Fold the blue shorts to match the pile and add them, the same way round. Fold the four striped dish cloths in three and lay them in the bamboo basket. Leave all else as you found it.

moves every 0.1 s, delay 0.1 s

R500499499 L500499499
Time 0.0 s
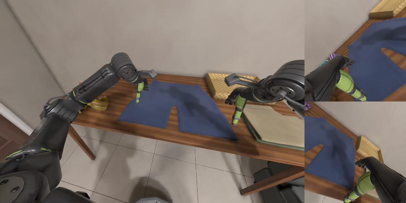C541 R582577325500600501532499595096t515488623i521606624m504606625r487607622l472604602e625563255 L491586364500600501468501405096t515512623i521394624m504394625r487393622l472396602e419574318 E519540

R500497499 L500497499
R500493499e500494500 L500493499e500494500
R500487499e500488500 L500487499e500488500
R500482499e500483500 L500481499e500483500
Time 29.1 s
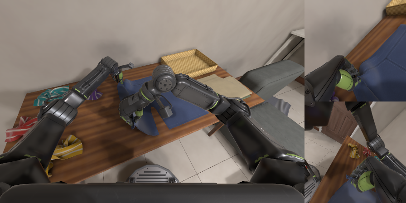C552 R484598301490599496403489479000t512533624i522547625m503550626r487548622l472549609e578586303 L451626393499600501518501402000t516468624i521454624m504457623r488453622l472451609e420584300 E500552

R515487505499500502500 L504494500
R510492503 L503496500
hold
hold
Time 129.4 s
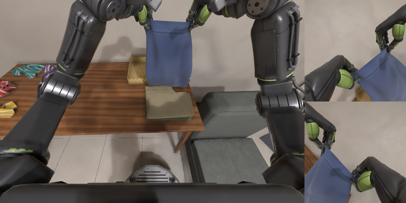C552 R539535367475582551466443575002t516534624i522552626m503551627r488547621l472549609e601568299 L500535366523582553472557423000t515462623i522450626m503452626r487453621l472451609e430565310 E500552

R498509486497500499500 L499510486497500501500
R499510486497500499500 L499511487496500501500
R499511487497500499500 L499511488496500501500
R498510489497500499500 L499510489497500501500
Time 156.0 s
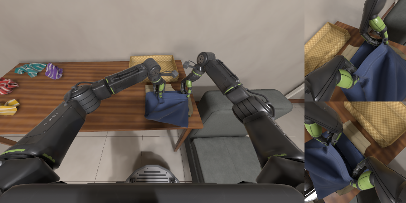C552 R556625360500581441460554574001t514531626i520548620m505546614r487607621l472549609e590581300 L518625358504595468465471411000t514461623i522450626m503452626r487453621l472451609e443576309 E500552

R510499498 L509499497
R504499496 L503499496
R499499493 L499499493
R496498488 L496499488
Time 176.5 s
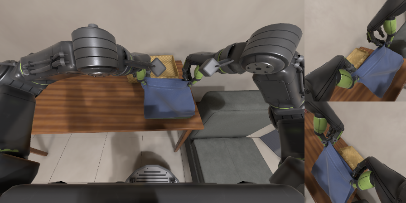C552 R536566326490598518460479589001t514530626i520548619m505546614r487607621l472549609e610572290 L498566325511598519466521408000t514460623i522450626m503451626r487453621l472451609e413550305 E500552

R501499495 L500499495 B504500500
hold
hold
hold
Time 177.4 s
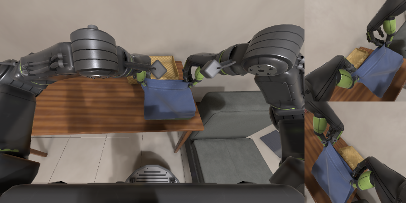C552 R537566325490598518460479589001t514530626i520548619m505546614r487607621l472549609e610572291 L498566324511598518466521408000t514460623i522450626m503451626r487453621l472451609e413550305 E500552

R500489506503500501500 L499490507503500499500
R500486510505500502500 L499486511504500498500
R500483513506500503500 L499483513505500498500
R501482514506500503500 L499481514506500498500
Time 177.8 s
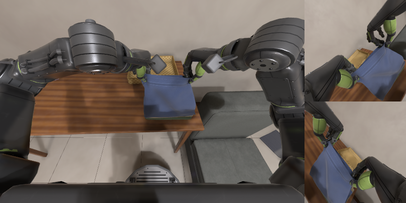C552 R537563329489597522460475588001t514530626i520548619m505546614r487607621l472549609e610571291 L498563327512597522466525409000t514460623i522450626m503451626r487453621l472451609e413549305 E500552

R501482514506500502500 L500481514506500498500
R501482513506500502500 L500482514506500497500
R501482513506500503500 L499482514506500497500
R500482514506500503500 L499482514506500498500
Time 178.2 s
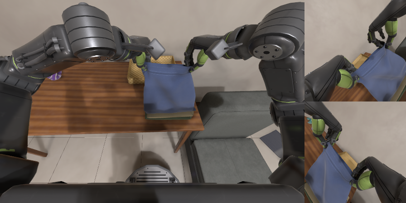C552 R537555335485594530461467586001t514530626i520548619m505546614r487607621l472549609e610570292 L498555334515594530467533412000t514460623i522450626m503451626r487453621l472451609e412547305 E500552

R500483514505500502500 L499482514506500498500
R501483514505500502500 L500482514506500497500
R501482514506501503500 L500482514506500497500
R500482514506500503500 L500481515506500498500
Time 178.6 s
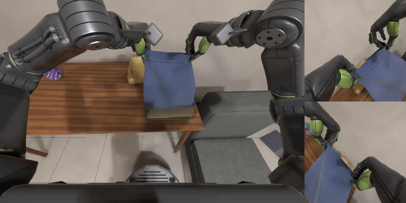C552 R537548342482591537463459583001t514530626i520548619m505546614r487607621l472549609e608568294 L499548340518591537468541415000t514460623i522450626m503451626r487453621l472451609e412546305 E500552

R501482514506500502500 L500481514506500498500
R501481514505500502500 L500481514505500498500
R500479513505500502500 L499479514505500498500
R500478513505500502500 L499478514505500498500e502492500
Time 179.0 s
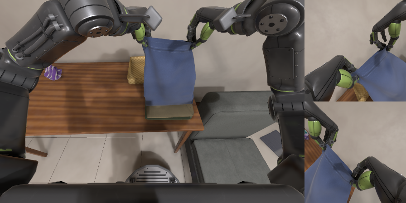C552 R538541349479587544465451580001t514530626i520548619m505546614r487607621l472549609e607566295 L499541348520587544470549418000t514460623i522450626m503451626r487453621l472451609e413545305 E500552

R501478513504500502500 L500478513505500498500e502491500
R501478514504500502500 L500478513504500498500
R501479514505500502500 L500479514504500498500
R501480514505500502500 L500479514505500498500
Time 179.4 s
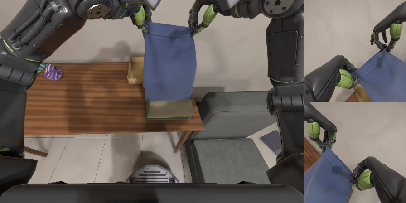C552 R538532356476584549466446577001t514530626i520548619m505546614r487607621l472549609e604563298 L499532354522584550471554421000t513460623i522449626m503451626r487453621l472451609e414541305 E500552

R501482514504500502500 L499481514505500498500
R501483514504500502500 L499483514505500498500
R501487515505500502500 L500487515505500498500
R501490516505500502500 L500489516505500498500
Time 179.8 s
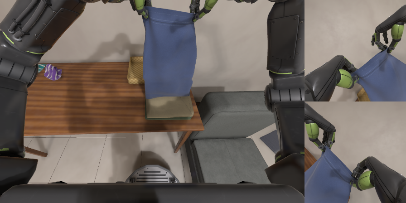C552 R538524362474580554467440573001t514530626i520548619m505546614r487607621l472549609e602560300 L500524361524580555472560425000t513460623i522449626m503451626r487453621l472451609e416540306 E500552

R501493518504500502500 L500493518504500498500
R501495520504500501500 L500496520503499498500
R501497523503501501500 L500498523503500499500
R501498525503501501500 L500499526503500499500
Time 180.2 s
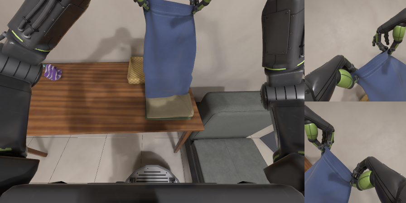C552 R539521371472576558469435569001t514530626i520548619m505546614r487607621l472549609e600561301 L500521370525576559474565428000t513460623i522449626m503451626r487453621l472451609e418541307 E500552

R501498527503500501500 L500499528503500498500e507502503
R501498528503500501500 L501499528
R501498526503500501500 L500498526503500499500
R501498522503500501500 L500498523503500499500
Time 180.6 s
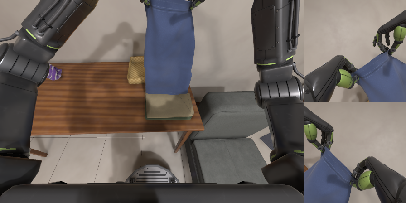C552 R539521383471574561470433568001t514530626i520548619m505546614r487607621l472549609e595560304 L501521382527574562474567430000t513460623i522449626m503451626r487453621l472451609e421541308 E500552

R501499516503500501500 L500499517503500499500
R501499510503500501500 L500499510503500499500
R501503501501500500500 L500504501501500499500
R501508492499500500500 L500509492499500500500
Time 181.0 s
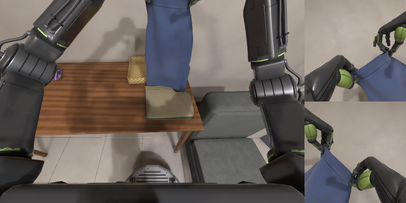C552 R540521391470571563471430565001t514530626i520548619m505546614r487607621l472549609e593560305 L501520390527571564475570433000t513460623i522449626m503451626r487453621l472451609e425542309 E500552

R501514485497500499500 L500514485497500501500
R501516481497500498500 L501517481496500501500
R501515480496500498500 L501515480497500501500
R500511480496500499500 L500511480497500501500
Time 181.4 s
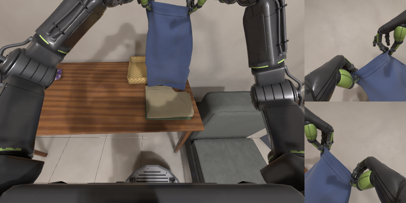C552 R540527387471574561470432567001t514530626i520548619m505546614r487607621l472549609e596564303 L502527385527574562474567431000t513460623i522449626m503451626r487453621l472451609e422545309 E500552

R499509479496500499500 L499509479496500501500
R499508478497500498500 L498508478496500501500e492499497
R499507477497500498500 L498507477496500501500
R499506477496500498500 L498506477496500502500
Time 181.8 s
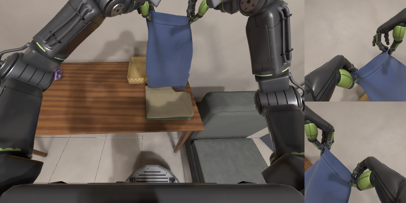C552 R541532378473577557469437571001t514530626i520548619m505546614r487607621l472549609e600567300 L502532377525577558473563427000t513460623i522449626m503451626r487453621l472451609e419547308 E500552

R499506477496500498500 L499506477496500502500
R498505476496499498500 L498506477496500501500
R498506476496499499500 L498506476496500501500
R497506477497500499500 L497506477497500501500
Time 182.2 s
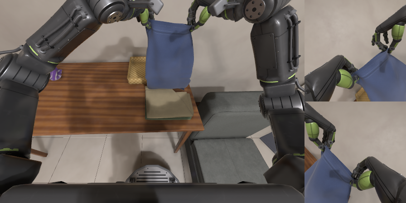C552 R540536369475581553467441574001t514530626i520548619m505546614r487607621l472549609e603568298 L502536367524581554472559424000t513460623i522449626m503451626r487453621l472451609e417547307 E500552

R498506477497500498500 L497505477497500501500
R498505477496500498500 L497505476496500501500
R498505476496500498500 L498505476496500502500
R497505476496500498500 L498505477496500502500e496496498
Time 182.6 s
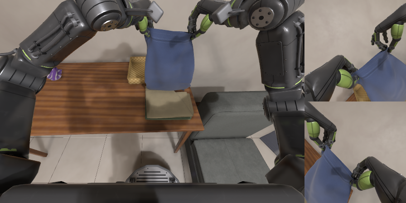C552 R540539359477584549466446577001t514530626i520547619m505546614r487607621l472549609e605569296 L501539358522584550471555421000t513460623i522449626m503451626r487453621l472451609e415547306 E500552

R497505477496500499500 L498505477496500501500e494495497
R497505478497500499500e506498496 L497505477497500501500e496498498
R498506479497499498500 L497506478497500502500e498499499
R498507479496499498500 L498508480496501502500
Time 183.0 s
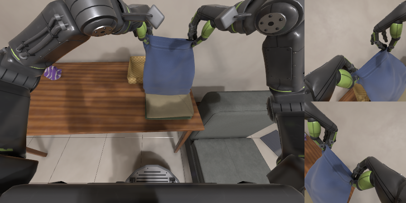C552 R539541349478587545465450579001t514530626i520547619m505546614r487607621l472549609e608568294 L500541348520587546471550419000t513460623i522449626m503451626r487453621l472451609e413545305 E500552

R498510481495500498500 L498510481495500502500
R497511482495500498500 L497511482494500501500
R497514483495500497500 L498513483494500502500
R498515483495500497500 L498515483494500502500
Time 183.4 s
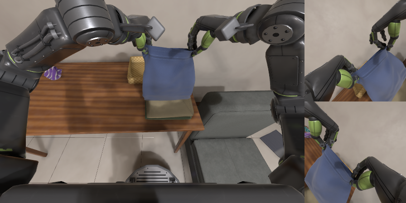C552 R538546341481590539464456582001t514530626i520547619m505545614r487607621l472549609e609568293 L499546340518590540469544416000t513460623i522449626m503451626r487453621l472451609e413545305 E500552

R498516484494500498500 L498517483495500502500
R498517484494500498500 L498517485495500502500
R498517485494500497500 L498517486494500502500
R498517486495500497500 L498517486494500502500
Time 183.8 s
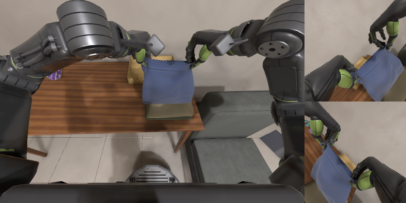C552 R537554335484593532462464586001t514530626i520547619m505545614r487607621l472549609e610569292 L499554333516593533468536412000t513460623i522449626m503451626r487453621l472451609e413548305 E500552

R498517487495500497500 L498518487494500502500
R498518488494500497500 L499518487494500502500
R499518488494500497500 L499518488494500503500
R499518488494499498500 L499519489494500503500
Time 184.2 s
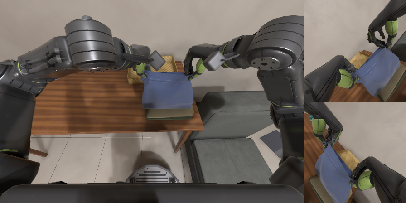C552 R537562329488596524461473588001t514530626i520547619m505545613r487607621l472549609e610572291 L498562328513596524467527410000t513460623i522449626m503451627r487453621l472451609e413551305 E500552

R499519489494500498500 L499519489494500502500
R499520490494500497500 L499519489494500502500
R499519490495500497500 L499519490494500502500e499507500
R499519491495500497500 L499519491494500502500e499505499
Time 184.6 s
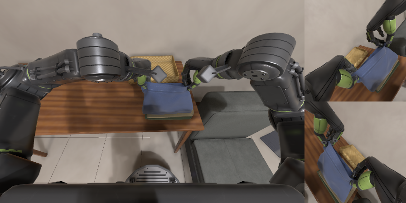C552 R536571325491598516460482590001t514530626i520547619m505545613r487607621l472549609e611574289 L498571323509598516466518408000t513460623i522449626m503451627r487453621l472451609e414554306 E500552

R499514493496500498500 L499514493496500502500e500507500
R500508495497500499500 L499508496498500501500e500506500
R500505497 L499505498498500501500e500503500
hold
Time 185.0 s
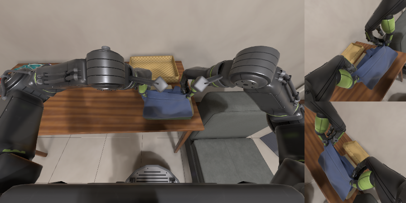C552 R536578322494599509460489591001t514530626i520546619m505545613r487607621l472549609e611577288 L498578320507599509466511407000t513460623i522449626m503451627r487453621l472451609e414557306 E500552

L499498499500500500500
hold
hold
hold
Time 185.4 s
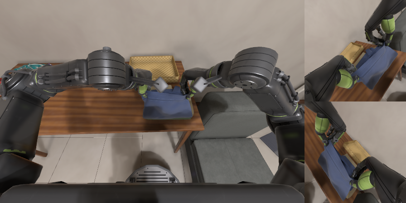C552 R536578322494599509460489591001t514530626i520546619m505545613r487607621l472549609e611577288 L498578320507599509466510407000t513460623i522449626m503451627r487453621l472451609e414557306 E500552

hold
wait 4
R500499499 L499499499
R500501497499500500500 L499501497499500500500
R500505495497500499500e505496497 L499505495498500500500
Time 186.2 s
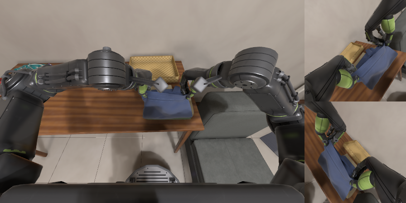C552 R536578322494599509460489591001t514530626i520546619m505545613r487607621l472549609e611577288 L498578320507599509466510407000t513460623i522449626m503451627r487453621l472451609e414557306 E500552

R500510492495500499500e508493495 L499510492495500500500
R500514489494500499500e507497494 L499514489493500501500
R500517487493499499500 L499517488492500501500
R501518487492499499500 L500518487492500501500
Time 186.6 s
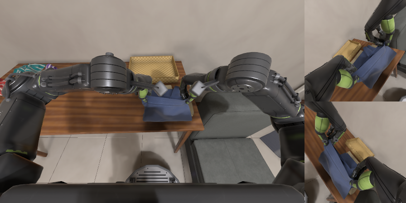C552 R536583318495600502460496592001t514530626i520546619m505545613r487607621l472549609e613576286 L498583317506600502466504406000t513460623i522449626m503451627r487453621l472451609e414560305 E500552

R501518487492500499500 L500519487492500500500
R500518487492500498500 L499519487492500500500
R500519486491500498500 L499519487492500501500
R500519486491500499500 L499519487491500501500
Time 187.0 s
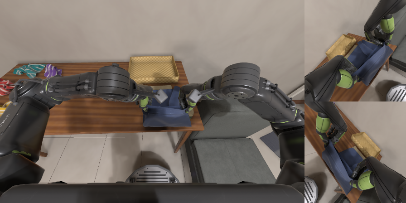C552 R537592313497600491459507591001t514530626i520546619m505545613r487607621l472549609e614579284 L498592311506599490465493406000t513460623i522449626m503451627r487453621l472451609e414565305 E500552

R501519487492500499500 L499518487492500501500
R501517488493500499500 L499517488493500501500
R501512491495500499500 L499513490494500500500
R500507494496500499500 L499508494496500500500
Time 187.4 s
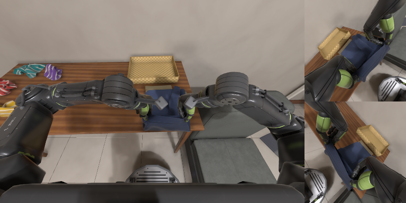C552 R537600307498598479459519589001t514530626i520546618m505545613r487607621l472549609e615583281 L498600306504598479465481408000t513460623i522450626m503451627r487453621l472451609e415570303 E500552

R500503497
L499500499
hold
hold
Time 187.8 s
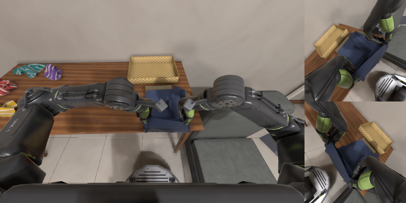C552 R537602306499597475460522589001t513530626i520546618m505545613r487607621l472549609e615584280 L499603304504597475465478409000t513460623i522450626m503451627r487453621l472451609e414572303 E500552

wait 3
R500499503499500500500 L498499503
R499500508498500500500 L498499508
R498501515496500499500 L497501515499500500500
R497502520494499499500 L496502520
